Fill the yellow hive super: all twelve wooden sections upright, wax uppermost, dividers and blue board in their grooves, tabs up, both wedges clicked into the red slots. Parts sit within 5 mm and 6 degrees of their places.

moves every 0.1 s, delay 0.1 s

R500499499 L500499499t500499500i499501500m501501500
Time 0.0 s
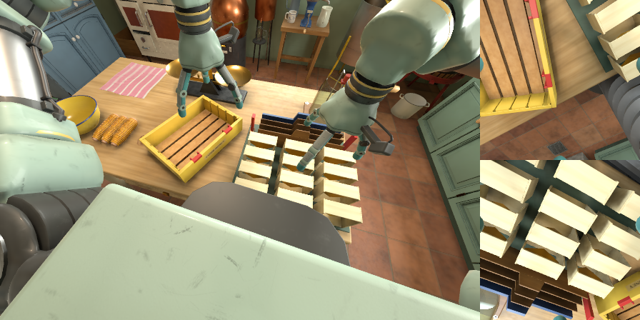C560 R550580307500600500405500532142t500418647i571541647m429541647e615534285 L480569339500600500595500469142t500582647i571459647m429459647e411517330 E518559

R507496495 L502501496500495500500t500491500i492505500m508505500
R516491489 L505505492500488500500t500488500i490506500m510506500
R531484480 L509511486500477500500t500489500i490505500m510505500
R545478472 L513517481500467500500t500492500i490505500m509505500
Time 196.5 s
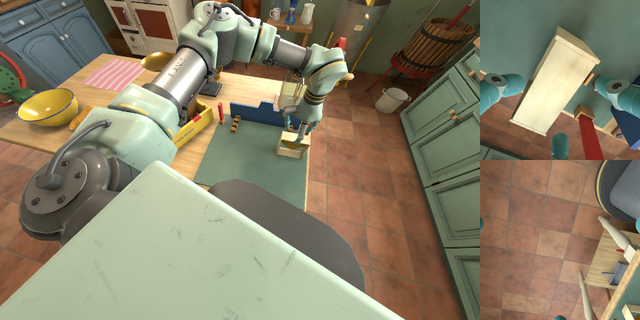C560 R632566227500600500416500554142t500418647i571541647m429541647e629542166 L554618349500600500429500570073t500544646i539478647m461478647e486541352 E532559

hold
hold
hold
hold
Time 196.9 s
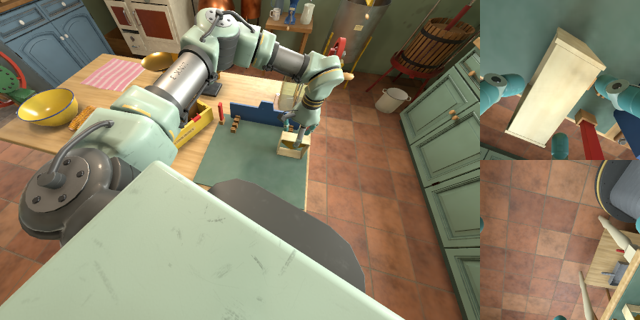C560 R632566227500600500416500554142t500418647i571541647m429541647e629542166 L554621349500600500428500570073t500544646i539478647m461478647e486543352 E532559

Lt500496500i496502500m504502500
Lt500489500i490506500m510506500
Lt500497500i496503499m504502499
Lt500499500i498501499m502501500
Lt500499500i498501499m501500500
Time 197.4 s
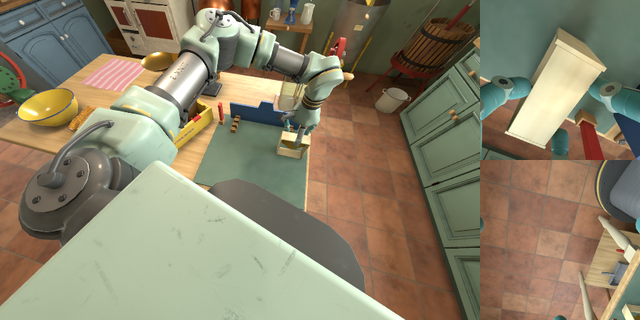C560 R632566227500600500416500554142t500418647i571541647m429541647e629542166 L554621349500600500428500570060t500538646i533481647m467481646e486543352 E532559

Lt500496500i495503500m504503500
L499496500
L499486499i496502499
L497472498
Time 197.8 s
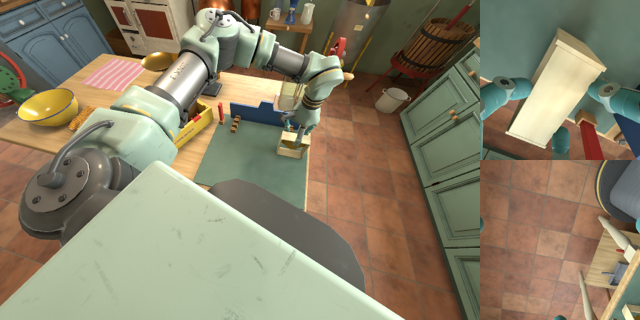C560 R632566227500600500416500554142t500418647i571541647m429541647e629542166 L554620349500600500428500570056t500536647i532482647m469484646e486542352 E532559

L493453498500499500500i496502499
L486439499500497500500m503499499
L475432503500494500500
L464434508500490500500
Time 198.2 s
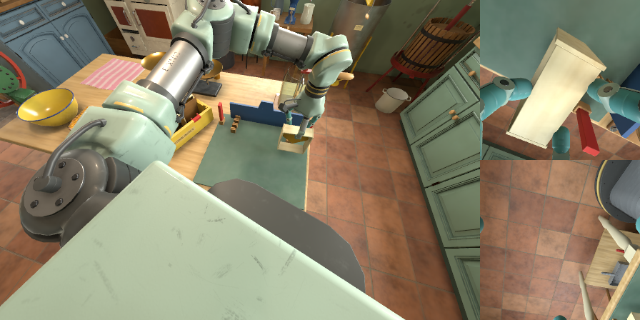C560 R632566227500600500416500554142t500418647i571541647m429541647e628542166 L551605349500600500427500568056t500536647i532481647m470483646e481532352 E532559

L451445515500486500500
L441457521500483500500m502500500
L434471526499481500500
L429482529499480500500
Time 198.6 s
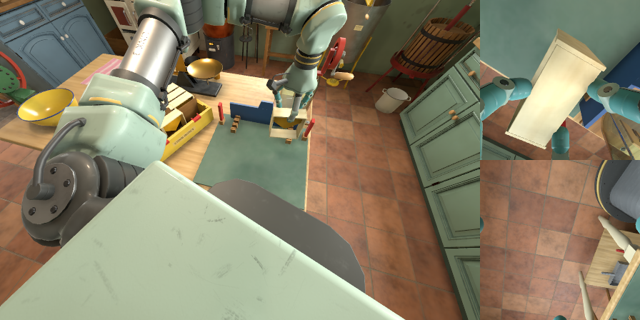C560 R632566228500600500416500554142t500418647i571541647m429541647e629542166 L536590355500600501417500556056t500536647i532481647m469483646e465524353 E532559

L428491530499479501500
L427495531500478501500
L427498531500478501500
L427498531500478500500
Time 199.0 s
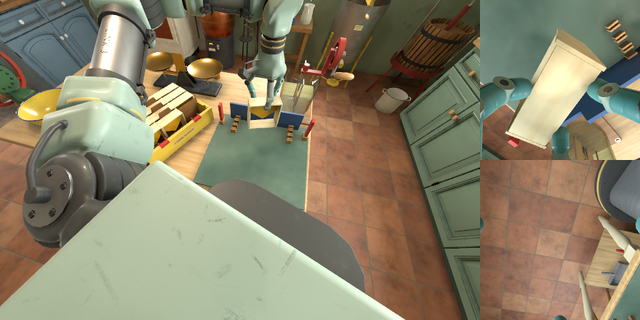C560 R632566227500600500416500554142t500418647i571541647m429541647e629542166 L515588364500600500407500536056t500536647i532481647m469483646e445524353 E532559

L427499532500478500500
L426499532500478500500e444504486
L427499532500478501500e447505484
L427499531500479501500e453506484
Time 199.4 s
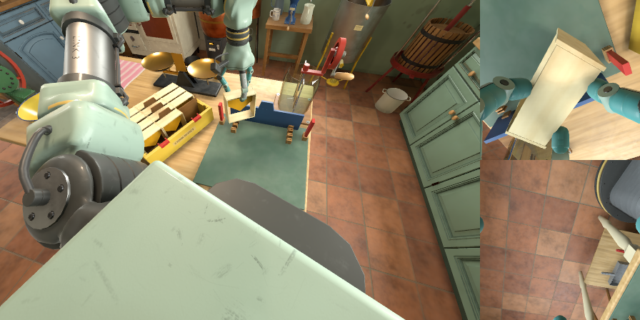C560 R632566227500600500416500554142t500418647i571541647m429541647e629542166 L491588375500600500401500511056t500536647i532481647m469483646e427526349 E532559

L427499531500479501500e456510484
L427499531500479501500e459510483
L427499532500478500500e463509483
L427499531500478501500
